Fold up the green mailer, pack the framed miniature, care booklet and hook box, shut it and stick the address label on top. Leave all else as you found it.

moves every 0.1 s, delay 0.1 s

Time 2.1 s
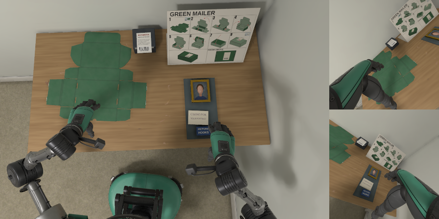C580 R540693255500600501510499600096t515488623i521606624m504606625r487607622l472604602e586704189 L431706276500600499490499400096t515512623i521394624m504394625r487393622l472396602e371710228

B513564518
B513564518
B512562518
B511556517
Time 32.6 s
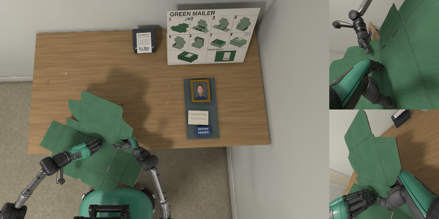C580 R441768258405531498510535593034t515524624i521581625m504566625r488567621l472566609e506770156 L406780252500587550400502495096t515509622i521394624m504393625r487393622l472396602e327765173

R502499503481507499500t500503500m500501500r500496500l500495500 Lt503499500i501505501
R503500502481507499500t500503500r500496500l500495500 Lt503499501i501509503
R503501501484506499500t500503500r500496500l500495500 Lt499498500i500511503
R503502501487505499500t500503500r500496500l500495500 Lt502498501i500512504
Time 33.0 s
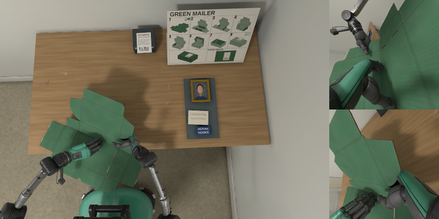C580 R442768259405532499519559579031t515528624i521581625m504567625r488563622l472560609e507767161 L406780252500587550400502495096t515510622i521394624m504393625r487393622l472396602e327765173

R503502501489504499500t499503500r500501500l500495500 Lt504498500i501512503
R503502501491503499500t499503500r500501500l501500500 Lt504499500
R503501500t500503500 Lt501499500
R501501500498500499500t500503500 Lt502499501
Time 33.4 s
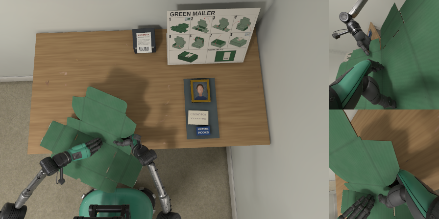C580 R444769259406533500524569568028t515531624i521581625m504567625r488564622l472558610e507766164 L406780252500586550400503495096t516509622i520399625m504393625r487393622l472396602e327765173

R500500500t500503500 Lt499499500i502510502
Rt500503500 Lt499499500
Rt500503500 Lt502499500i502511502
Rt500503500 Lt504499501i502511503
Rt500503500 Lt503499501i502511503
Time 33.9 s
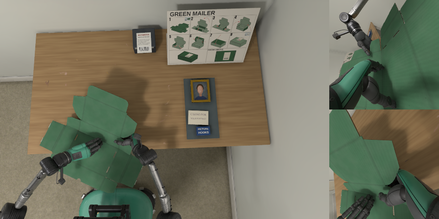C580 R444769259406533499524570568024t515535624i521581625m504567625r488564622l473559609e507765165 L406780252501586550400504495096t516509622i520400626m504393625r487393622l472396602e327765173

Rt500503500l500499500 Lt502500500
Rt500503500 Lt500501500i503507501
Rt500503500 Lt498501499i503505501
Rt500503500 Lt502501499i503504500
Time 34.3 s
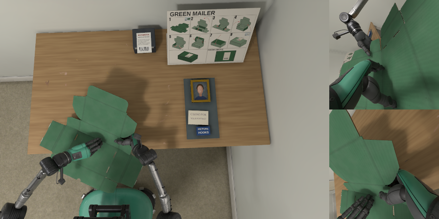C580 R444769259406533499524570568020t515539624i521581625m504567625r488564622l473559610e507765165 L406780252500586550400503495096t516509623i520402626m504393625r487393622l472396602e327765173

Rt500503500 L498505500
Rt500503500 Lt501501500
Rt500504498i499496500m500498499r500504499l500512500 Lt502502500
Rt501513494i499491499m500495498 Li503506502
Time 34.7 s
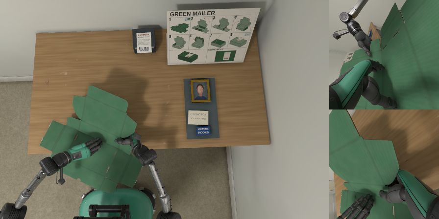C580 R444769259406533499524570568017t515542624i521581625m504567625r488564622l473559610e507765165 L406780252501586550400504495096t516510622i520400625m504393625r487393622l472396602e327765173

Rt503522488i499486498m500493497 Li503507502
Rt503520490i500488498m500493498r500500499 Lt501500500
Rt502513494i500492499m500492498r500497499l500498499 Lt499500500i503508502
Rt501510495m500490497l500498499 Lt497499500
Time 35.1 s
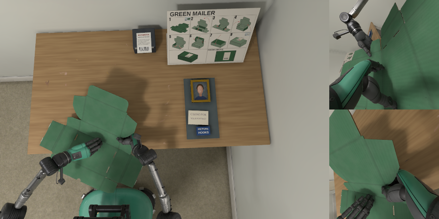C580 R444769259406533499524570568000t517555618i521569624m504566625r488567621l473570610e507765165 L406780252501586550400504495096t517511622i521401626m504393625r487393622l472396602e327765173

Rt501510495i500494499 Lt502500500
Rt501512494i500493498m501488496l500499500 Lt502500500
Lt497501501
Rr500499500 Lt497501501i503507501
Rt501513493 Lt495500500i503506501
Rm500488496l500499500 Lt502501500
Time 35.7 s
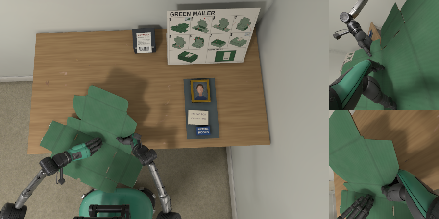C580 R444769259406533500524570568000t517555619i521568624m505566625r488565620l473568609e507765165 L406780252501586550400504495096t514512623i521401626m504393625r487393622l472396602e327765173

Rr500499500 L498505500500500501500t502501500i503508502
L498503500500500498500
R499499501 L497501499500500496500t501500500
R499499505500498500500 L497500499500500494500i501505500
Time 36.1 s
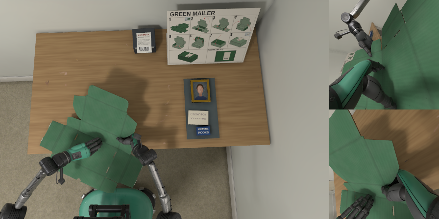C580 R444769259406533499524570568000t517555620i521568624m504565626r488565621l473567609e507765165 L406780252503586550400506495096t514513623i522403627m504393625r487393622l472396602e327766172

R498498509500495500500 L497500500500500494500i500501500
R498498514500493500500 Lt504499501i499495499
R497499517499491500500 L499502500t505498501i498491499
R496499519499490500500 Lt506498501i498489497
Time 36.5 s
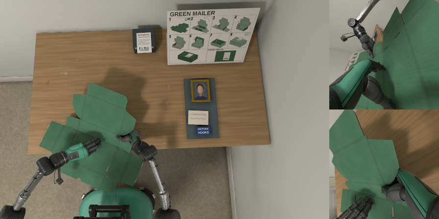C580 R443769262406533494520570569000t517554620i521569624m504564625r488564621l473567609e506764169 L406779252508586550401513495096t511513622i523406627m504393625r487393622l472396602e326766171

R496499519500490500500 Lt507498501
R495500518500491500500 Lt508498501i500495498
R494500517500491499500 L500500498
R493500517500492499500 L500494498t508498501i500499500
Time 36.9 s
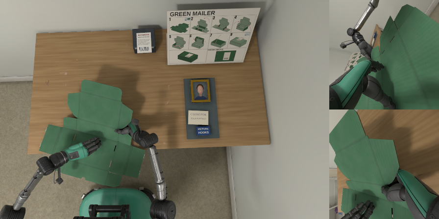C580 R442769270407532480509570571000t517554620i521569624m504564625r488564621l473567609e500759180 L405779253508586550401512495096t512513622i521395624m504393625r487393622l472396602e326766171

R492499517501492500500 L499490498500500500500t508498501
R491499517501493500500 L498491498500499501500t506499501
R490500517500493499500 L497494497500498503500t498501500
R489500517500493499500 L496498496500497505500t494501499
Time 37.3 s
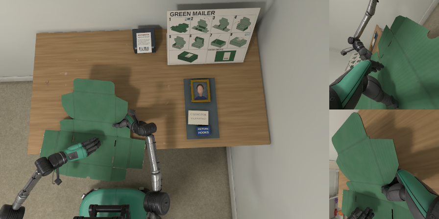C580 R438769277411532469501570572000t517555620i521569624m504563625r488564621l473567609e493752190 L405776252507586550401512495096t521511624i521394624m504393625r487393622l472396602e325765172

R489500517500493499500 L495500495500498505500t494501499
R490500518500493500500 L496502496500498504500
R491500515500494500500 L497503497500499503500t498501500
L499508498t498500500
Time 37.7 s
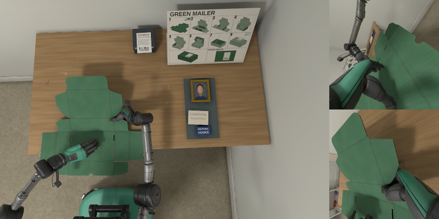C580 R434769284415532459493570571000t517555620i520569624m504563625r488564620l473567609e483740200 L403776250500586550401505491096t515512623i521394624m504393625r487393622l472396602e324764172

R499500502t499513494i500492499r500499500l500499500 L500513499500500501500t499500500
L500515499t501500500
L500512500
Rt499514493i500492498m500488495r500499500 L500509500
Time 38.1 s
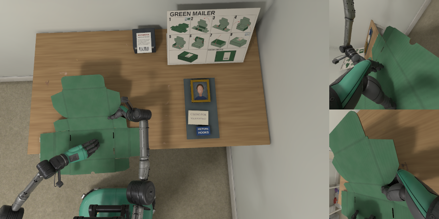C580 R433769286416533457491570571000t517555620i521569625m504564626r488563620l473566609e478733204 L403780250498586550400503491096t513513623i520394624m504393625r487393622l472396602e324765170

R500500501500500499500 Lt504499501
R500500501 Lt505499501i502500500
Ri500491497m501486494r500498500 Lt506499501
Lt507499501i503500500
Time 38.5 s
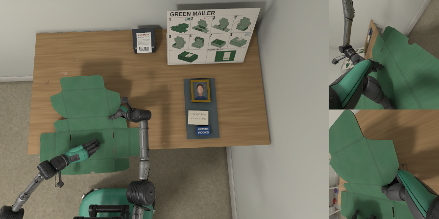C580 R433769285416533457492570571000t516555621i521569625m503565626r487563621l473566609e478734203 L403780250498586551400503491096t511513623i519394624m504393625r487393622l472396602e324765170

hold
Rt500509496i500495499m501492497r500499500 Lt508499501i504500500
Rt500502499i500499500m500499499r500500499 L499508500t508499501
Rt500499500i500501500m500501500r500501500l500501500 L499509500t509499501i504500500
Rt500498500i500501500m500501500r500502500l500502500
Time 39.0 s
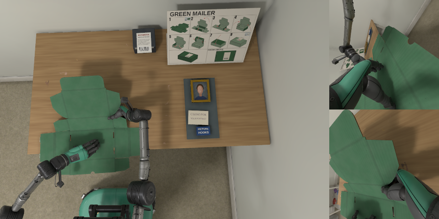C580 R433769285416533457492570571000t516554621i521570625m504566626r487564621l473566609e479734203 L403780250498586551400503491096t512513623i520394624m504393625r487393622l472396602e324765170

Rt500498500i500502500m500501500r500502500l500503500 L499510500t510498501i504501500
Rt500497500i500502500m500501499r500502500l500503500 Li504502501
R499499500500500501500t499486502i500508500m500506499r500506500l500507500 Lt510498501
R499497499500501502500t499474503i500514500m500510498r500512500l500511500 Lt511498501i504504501
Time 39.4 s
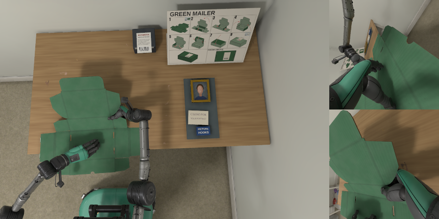C580 R433768285416533457492570571005t516551621i521572625m503569626r487567621l473569609e479734203 L403781250498586551400503491096t513513623i520394624m504393625r487393622l472396602e324765170

R498495497501503502500t499471503i500517500m501517498r501513501l499516500 Li504506502
R497493495501505504500t500474502i500514501m500511500r500513500l500510500 Lt512498501i504508502
R497490493502506506500t500483500i501510500m500504500r500507500 Lt512497501i504511503
R498488491507506508500t500491500i501506500m500497501r500502500 Li504512503
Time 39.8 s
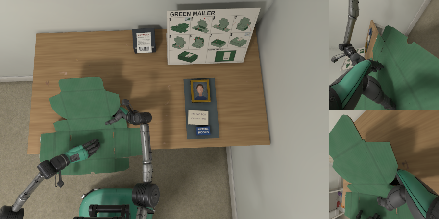C580 R432766284412529463492569572053t515520625i521591626m504584625r488582622l473584609e483741200 L403780250498586551400504491096t513514622i521395624m504393625r487393622l472396602e324765170

R499488488513505510500t500496500r500498500l499499500 Lt513496501i503513504
R501488485518504512500 Lt513495502i503515504
R501490482523502513500t500499500i500499500m500497500l499499500
R501493479526501513500r500498500l500499500 Lt513494502i503513503
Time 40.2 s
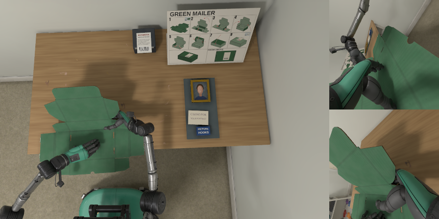C580 R432760279406523474489550586061t515514624i521595625m504584626r487583622l472583609e490755189 L403780250499586551400504492096t514515622i521396625m504393625r487393622l472396602e324765170

R501496478526500512500i500498500m501495499 Lt513493502
R501499477525498510500i500497500m501494499
R500501477524498508500i500496500r501496500 Lt513492502
R499503479521498506500i500495500m501494498
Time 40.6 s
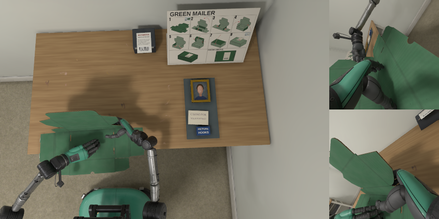C580 R434758270404519481483513598060t515513624i521593625m504583626r487583622l472582609e491768175 L403780250499586551400504492096t514515622i521397625m504393625r487393622l472396602e324765170

R498505481518498503500i500495500m500494498r501496499 Lt513491503
R498505483516499500500i500495500
R499506484515499499500i500495500 Lt513490503
R499507484515499498500i500496500m500496500
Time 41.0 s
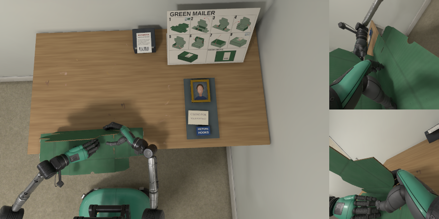C580 R434760262404522486482487598055t515513624i521586625m504580624r488581621l472582609e489774165 L403780250499586551400504492096t515514622i521396625m504393625r487393622l472396602e324765170

R499508485514499497500i500496500r500497500 Lt513490502
R499508487511499496500i500496500
R499507490509499496500 Lt513490502
R500507492508499497500m501498500 Lt513491502i502511502
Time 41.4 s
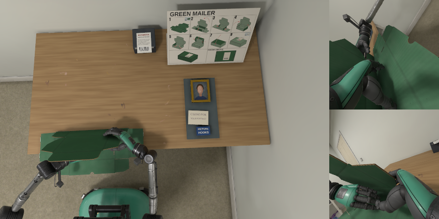C580 R434763256405529490481469593052t515513624i521581625m504578625r488581621l472582609e488777158 L403780250499586552400504492096t515513622i522398625m504393625r487393622l472396602e324765170

R500506493506500497500 Lt512492502
Rm500499500 Lt512493501i501511502
Rm500498500 Lt512494501
R499502500 Lt512495501
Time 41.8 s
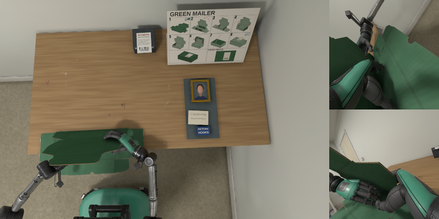C580 R434764254406533493480463591052t515513624i521580625m504581625r488582622l472583609e488779155 L403780250499586552400504492096t515513622i521398625m504393625r487393622l472396602e324765170

Rr500495500 Lt513496500
hold
hold
Rl501500500 Lt508495501
Rr500494500
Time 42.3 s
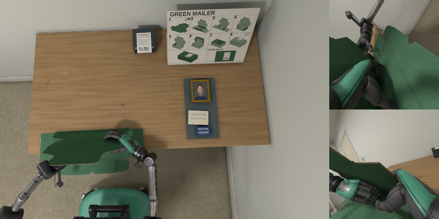C580 R434764254406533493480463591052t515513624i521580625m504581625r487582622l472583609e488779155 L403780250500586552400504492096t515514621i521399625m504393625r487393622l472396602e324765170

Rm500497500 Lt502494501
Rr500494499 Lt505495501
Rl499500500 Lt503495501
Lt505495502
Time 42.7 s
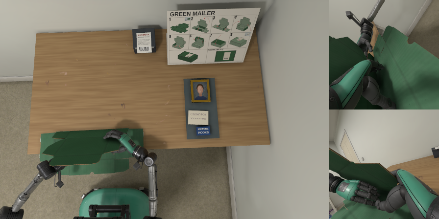C580 R434764254406533493480463591052t515513624i521580625m504580625r487582622l473583609e488779155 L403780250500586552400505492096t513513621i520399625m504393625r487393622l472396602e324766170

hold
Rr501494499
Lt504495501i503510502
hold
Lt505495501
Lt506495502i504510502
Rr500494499 Lt502495502
Lt501495502
Lt506495501
Lt504495501
Rr501493500 Lt506496501
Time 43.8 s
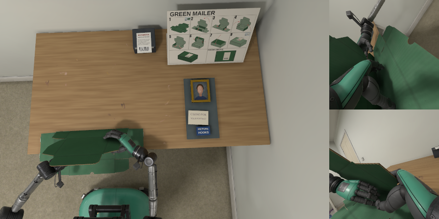C580 R434764254406533493480463591052t515513624i521580625m504580625r487581621l472583609e488779155 L403780250500586552401506491096t513513621i520399625m504393625r487393622l472396602e324766169

Rm499498499 Lt504495502
Lt501495502
hold
Lt506496501i504510502
Rm500499500
Rm501499500
Lt506496502i504510503
Rr500493499 Lt504495502
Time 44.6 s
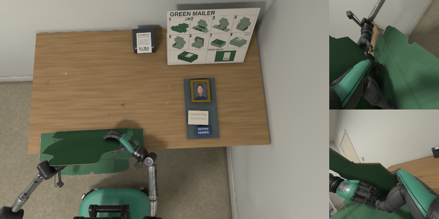C580 R434764254406533493480463591052t515513624i521580625m504580625r488581622l472583609e488779155 L403780250501586552401506492096t513513621i521399625m504393625r487393622l472396602e324766169

Lt503495502
Lt504496501i505509502
Lt505496501
hold
Li505508501
Lt504496501
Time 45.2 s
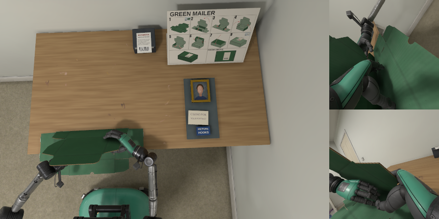C580 R434764254406533493480463591052t515513624i521580625m504580625r487581622l472583609e488779155 L403780250501586552401506491096t514512621i521399626m504393625r487393622l472396602e324766169

Li504508502
hold
Lt501496501i504510502
Lt505496502i504510502
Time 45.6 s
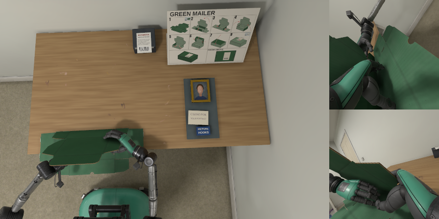C580 R434764254406533493480463591052t515513624i521580625m504580625r487581622l472583609e488779155 L403780250500586552401506491096t513512621i521399625m504393625r487393622l472396602e324766169

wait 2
Rr501494498
Lt503496501
hold
Lt505496501
R501502508491500503500r500493500 Lt503496501
R502501519479500508500m499499500 Lt505496501
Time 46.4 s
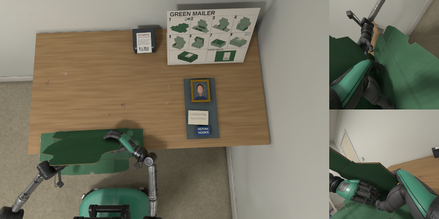C580 R434764254406532492480464591052t515513624i521580625m504580625r488581621l472583609e488779155 L403780250500586552401506491096t513512621i521399625m504393625r487393622l472396602e324766169

R504502527471501511500 L499510502495500502500
R506502529469502510500m500501500r499497500 L499509502491500502500t504496501
R509504527469504507500r499504501 L499509503486500502500
R516503524471507503500r500506501 L499508504481500502500t505496502
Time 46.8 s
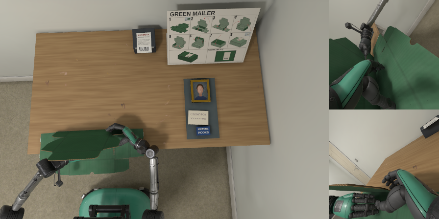C580 R436763264402514484484499599052t515513624i521580625m504580625r488575621l472583609e489775164 L403780250501589546401506491096t513512621i521399625m504393625r487393622l472396602e325765171

R523503520472509498500r500505500 L499507504478500502500
R528503518473510493500 L499507504478500502500i503510502
R525501510477509492500r500501500 L499507503478500501500t500496501
R517497499483507493500 L499506502477501501500t504497501
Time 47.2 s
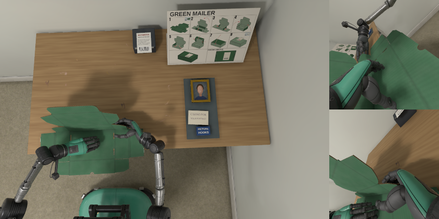C580 R446764272401514492498538592052t515513624i521580625m504580625r488581621l472583609e496769170 L403780251502598519401504489096t515512622i522399625m504393625r487393622l472396602e330762180

R505493487491505495500r500499500 L499506502480501501500i502509502
R495490479497503498500r500499500 L499506501485501501500t504497501
R486489477500503499500 L499506500490500502500t498497501
R479489481501505497500 Lt502498501
